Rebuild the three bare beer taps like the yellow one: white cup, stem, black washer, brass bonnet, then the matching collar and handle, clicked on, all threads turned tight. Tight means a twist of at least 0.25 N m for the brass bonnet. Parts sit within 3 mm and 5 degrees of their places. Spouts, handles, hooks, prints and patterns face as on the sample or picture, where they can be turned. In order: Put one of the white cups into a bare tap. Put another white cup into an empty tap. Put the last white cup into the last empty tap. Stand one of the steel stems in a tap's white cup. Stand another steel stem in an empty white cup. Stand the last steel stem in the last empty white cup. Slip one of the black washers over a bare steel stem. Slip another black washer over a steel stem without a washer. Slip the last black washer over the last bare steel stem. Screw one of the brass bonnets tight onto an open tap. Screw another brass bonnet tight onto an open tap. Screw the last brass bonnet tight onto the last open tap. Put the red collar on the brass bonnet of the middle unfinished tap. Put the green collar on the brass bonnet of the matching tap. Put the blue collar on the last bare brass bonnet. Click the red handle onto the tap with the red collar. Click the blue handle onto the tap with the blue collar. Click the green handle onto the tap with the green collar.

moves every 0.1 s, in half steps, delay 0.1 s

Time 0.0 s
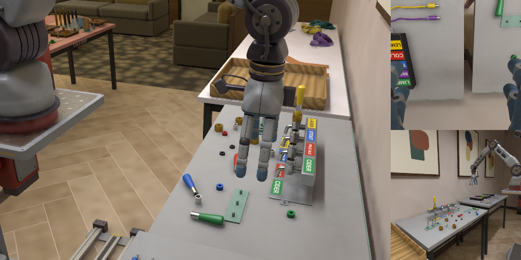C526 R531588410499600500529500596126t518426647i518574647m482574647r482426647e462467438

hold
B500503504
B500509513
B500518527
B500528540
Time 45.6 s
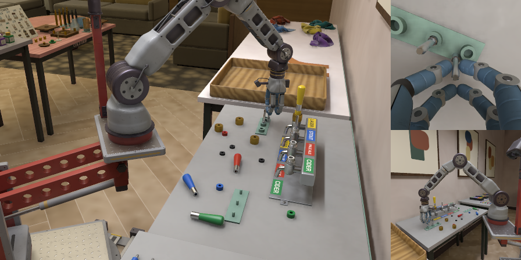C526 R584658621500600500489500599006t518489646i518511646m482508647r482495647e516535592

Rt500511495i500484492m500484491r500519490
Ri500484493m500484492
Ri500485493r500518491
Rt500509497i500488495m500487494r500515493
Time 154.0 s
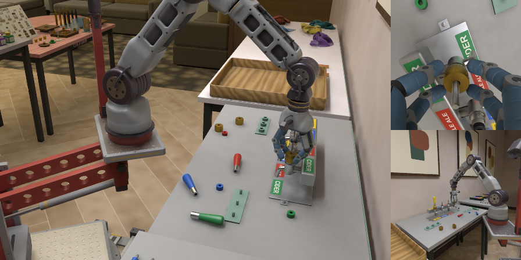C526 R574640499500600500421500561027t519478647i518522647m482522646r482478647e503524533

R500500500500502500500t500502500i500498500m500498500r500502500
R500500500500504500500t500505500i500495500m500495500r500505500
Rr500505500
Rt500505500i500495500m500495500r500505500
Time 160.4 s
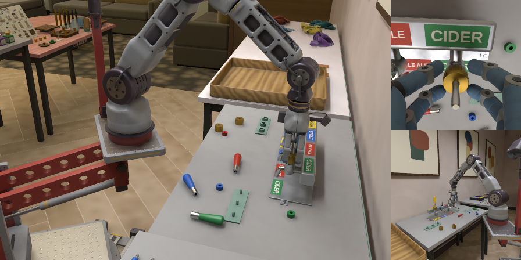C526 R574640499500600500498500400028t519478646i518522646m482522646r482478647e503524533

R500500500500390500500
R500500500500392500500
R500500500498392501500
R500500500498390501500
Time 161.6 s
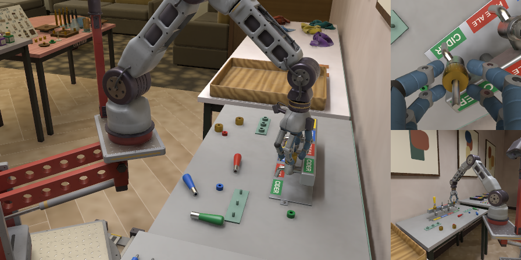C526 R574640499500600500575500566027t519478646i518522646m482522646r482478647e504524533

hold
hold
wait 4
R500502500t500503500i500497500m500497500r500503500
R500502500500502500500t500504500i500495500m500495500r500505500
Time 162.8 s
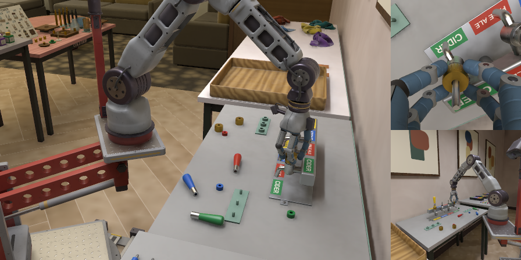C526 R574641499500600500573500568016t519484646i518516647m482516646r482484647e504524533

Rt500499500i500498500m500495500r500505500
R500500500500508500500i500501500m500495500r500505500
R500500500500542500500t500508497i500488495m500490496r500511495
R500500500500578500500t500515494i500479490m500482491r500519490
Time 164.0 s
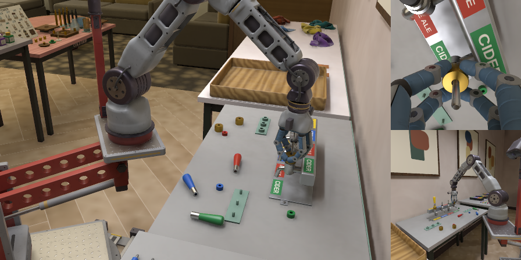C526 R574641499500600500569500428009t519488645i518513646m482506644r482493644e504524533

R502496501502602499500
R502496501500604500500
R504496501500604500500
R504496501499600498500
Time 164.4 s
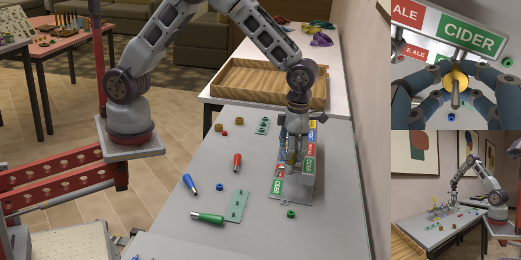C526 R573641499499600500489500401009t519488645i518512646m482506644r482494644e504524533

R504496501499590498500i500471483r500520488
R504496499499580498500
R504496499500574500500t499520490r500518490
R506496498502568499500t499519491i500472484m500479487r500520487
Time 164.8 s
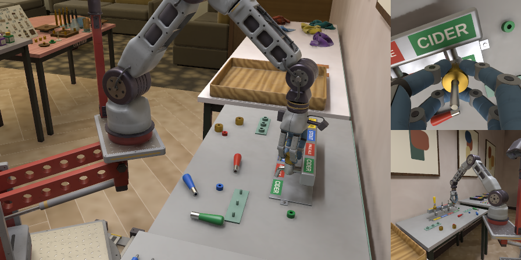C526 R573641500499600500435499424007t520488645i518512645m482506644r482496644e504524533

R506496498501546498500
hold
hold
hold
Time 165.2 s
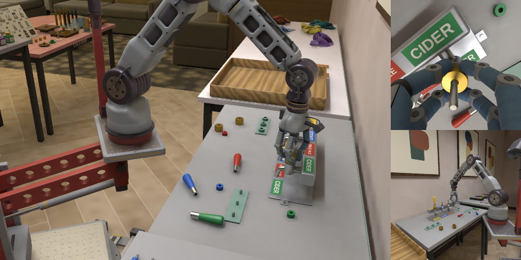C526 R573641500500600500423500436006t521489645i518512645m482506644r482496644e503524533

R506496498500504500500t498514493i500476487m500482490r500517490
R506496498500502500500t499502498i500491495m500497497r500502497
Rt499489501i500509500m500515502r500484502
Rt499484502i500515501m500522503r500477503
Rt498483502i500518502m500524504r500473504
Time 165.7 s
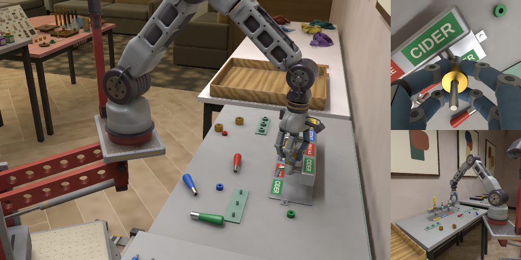C526 R573641500499600500423499436015t520484645i518515645m482511644r482493643e504524533

Rm500514502r500477502
Rt499497500i500505500m500505500r500493500
Rt499501500i500499500m500499500r500501500
Ri500498500
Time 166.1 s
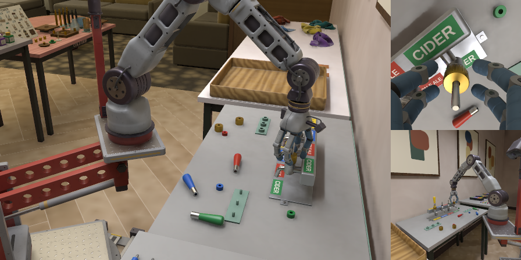C526 R574641499500600500422500437042t519471647i518529646m482529647r482469646e504524533

R498496501m500499500
R488476509500498500500t500501500
R478456525500494500500
R463450556500476500500
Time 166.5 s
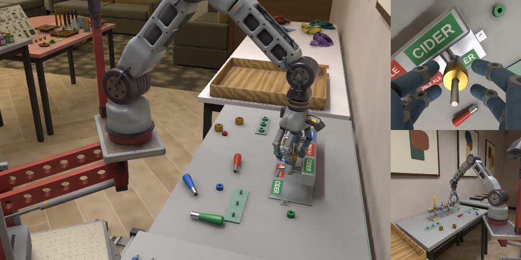C526 R572637501500600500423500436039t518473647i518527647m482527647r482472647e500521536

R452462583500454500500
R450478592500436500500
R456494589500426500500
R461504585500422500500
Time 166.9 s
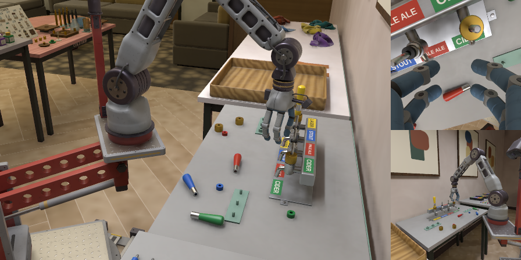C526 R562630518500600500452500412038t518473647i518527647m482527647r482472647e488512546

R460510583501420502500
R462516583501420502500
R462518583500422500500
R462520583501422502500
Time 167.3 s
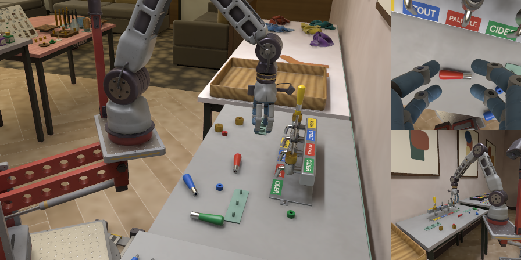C526 R554633537500600499511499401038t518473647i518527647m482527647r482472647e482509554

R464520582501420502500
R466524582502420499500
R464526582502422499500
R464528582501422502500
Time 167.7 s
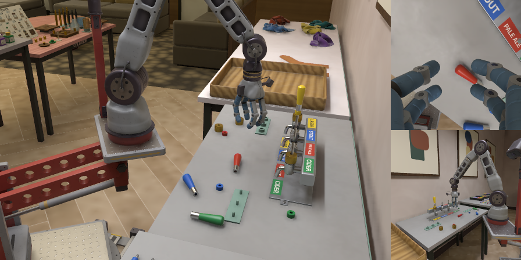C526 R546638555500600500566500424038t518473647i518527647m482527647r482472647e479507560

R464528582501420502500
R466530580500420500500
R466530580502422499500
R466532580502422501500
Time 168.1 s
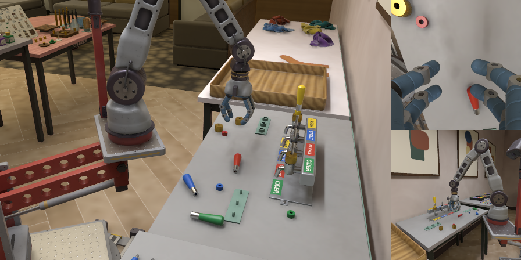C526 R538644572500600499597500475038t518473647i518527647m482527647r482472647e479508567

R466534582500422500500
R465538586500426500500
R465540586502434501500
R470540572502456501500
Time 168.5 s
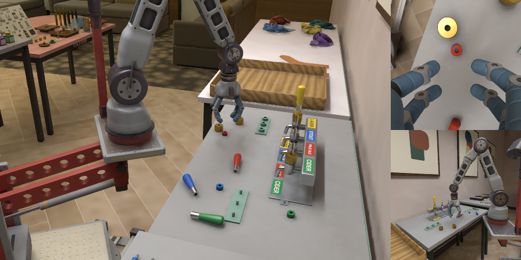C526 R530652591500600499595500532038t518473647i518527647m482527647r482472647e483510576

R477532554502480499500
R489518528500494500500
R496506509
hold
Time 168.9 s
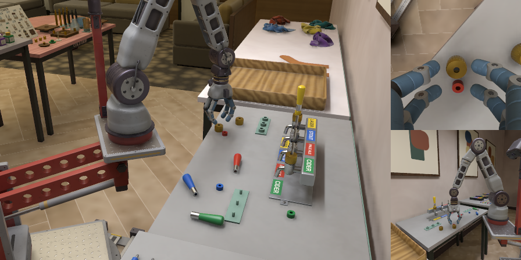C526 R526658600500600499589501546038t518473647i518527647m482527647r482472647e486512581

R502500499502500499500
hold
hold
R500516500t500502500i500498500m500498500r500502500
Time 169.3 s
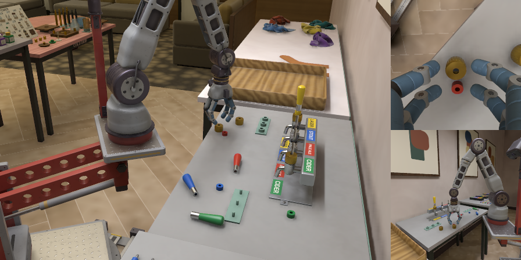C526 R526658600500600500589500546038t518473647i518527647m482527647r482472647e486512581

R502534499t500505500i500495500m500495500r500505500
R502540499
R500534500t500505500i500495500m500495500r500505500
R500520500t500505500i500495500m500495500r500505500
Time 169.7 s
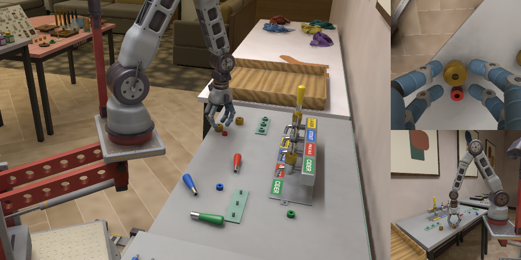C526 R526665600500600500589500546030t518477647i518523647m482523647r482476646e492516584

Rt500505500i500495500m500495500r500505500
R500500500t500505500i500495500m500495500r500505500
Rt500505500i500495500m500495500r500505500
Rt500505500i500495500m500495500r500505500
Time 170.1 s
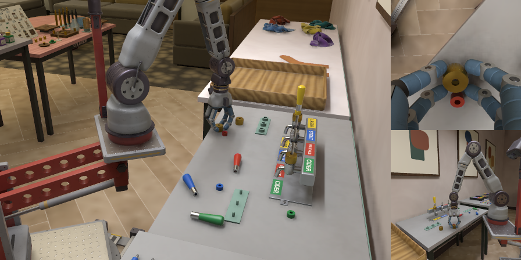C526 R526666600500600500589500546019t518483647i518518647m482518647r482482647e493516584

Rt500505500i500495500m500495500r500505500
Rt501500500i500495500m500499500r500505500
Rt500499500i500499500m500501500r500505500
Rt500509496i500488495m500487495r500511495
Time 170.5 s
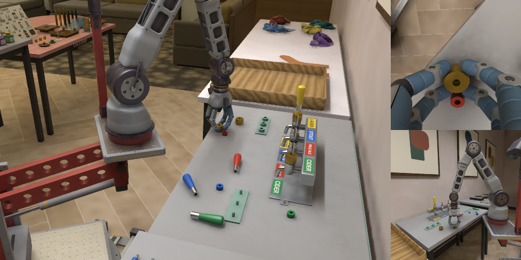C526 R526666600500600500589500546012t519486647i518514647m482515647r482486647e493516584

Rt500518492i500477488m500475488r500522488
Rt500518492i500476488m500475488r500522488
Rt499513494i500480490m500480490r500519490
hold
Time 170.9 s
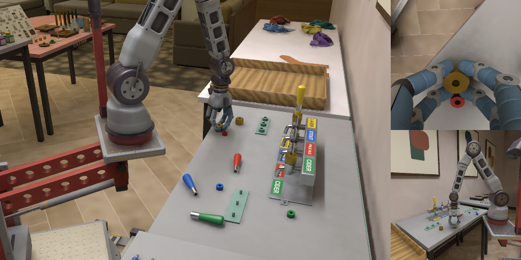C526 R526666600500600500589500546004t520491645i518511645m482510645r482489645e493516584

R500492500
R501480498
R508464490
R517450477500498500500
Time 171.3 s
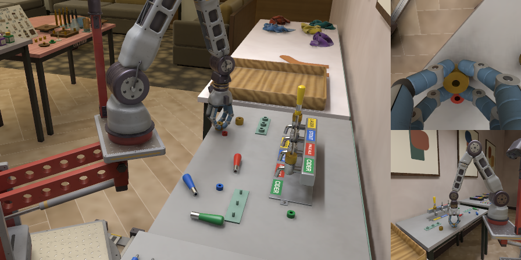C526 R527663600500600500589500546003t519491645i518511645m482510645r482489645e491515584

R533438454500488500500t499514493i500477488m500478488r500522488
R546432434498476501500t499516492i500475486m500475486r500525486
R554436423498454501500t499518490i500472484m500472484r500528484
R553442421498434501500
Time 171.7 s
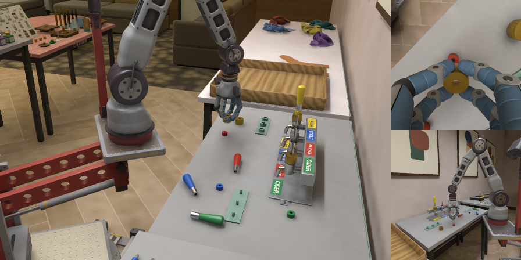C526 R536648587500600500578500563002t520492645i518510645m482510645r482490645e482509572

R554448423498426501500
R554450423498424499500t498516491
R556454423499424498500
R554456423500424500500
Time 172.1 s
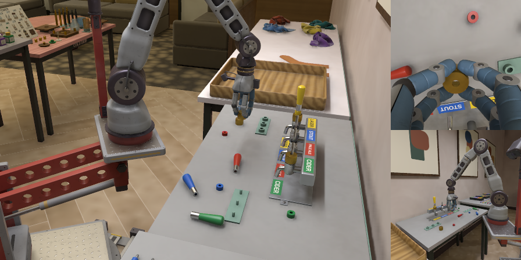C526 R548637570500600501532499595001t520493644i518510645m482510645r482489645e481508564

R554458423498422501500
R555458421498422499500
R557462420498424499500
R555464421498424501500
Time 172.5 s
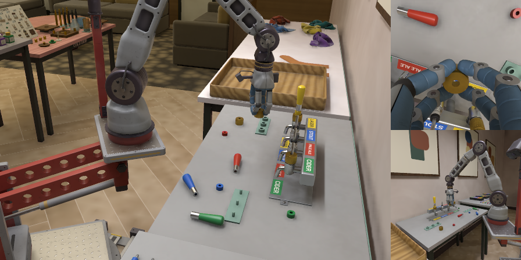C526 R560628552500600501475499597001t520493644i518510645m482510645r482489645e484509558

R557466420498424501500
R557468418498424499500
R558472418498430499500
R557478420499440498500
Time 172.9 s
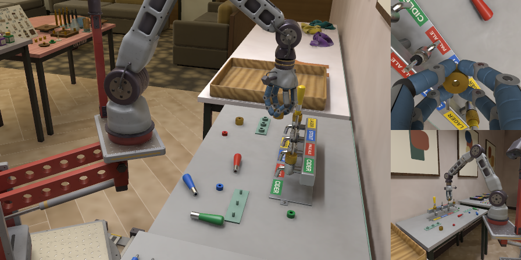C526 R573621535500600500428500569001t520493644i518510645m482510645r482489645e492513552

R546494434500460500500
R531506454498480501500
R517508477
R506502492
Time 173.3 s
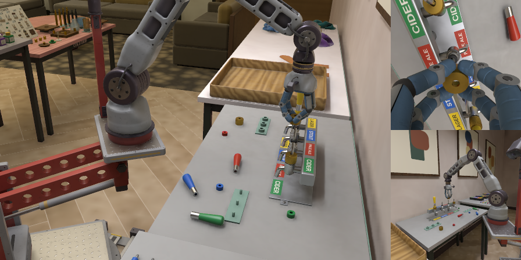C526 R581621524499600500416499554001t520493644i518510645m482510645r482489645e498518547

R500500500499500498500
hold
hold
R502518501502500499500
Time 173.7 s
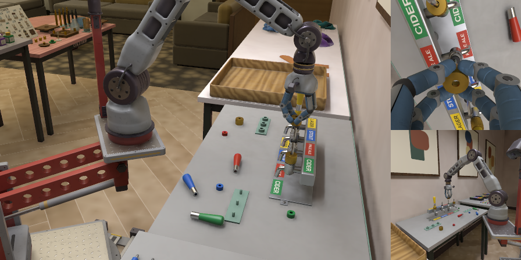C526 R581621524500600500416500554001t520493644i518510645m482510645r482489645e498517547

R502534501
R500538500
R500530500
R500524500
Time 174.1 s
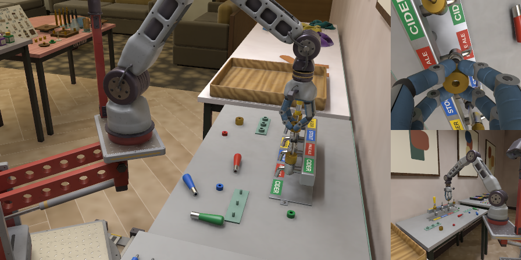C526 R581628524500600501416500554001t520493644i518510645m482510645r482489645e500519546

R500518500
R500520500
R500526500
R500532500
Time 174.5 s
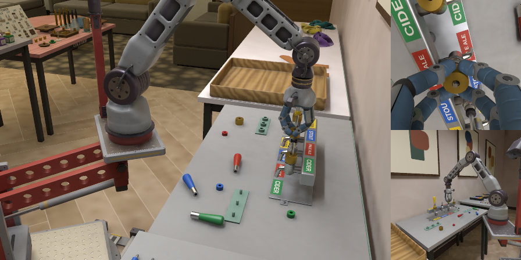C526 R581634524500600501416500554001t520493644i518510645m482510645r482489645e503521545

R500534500
R500526500
R500514500
R500506500
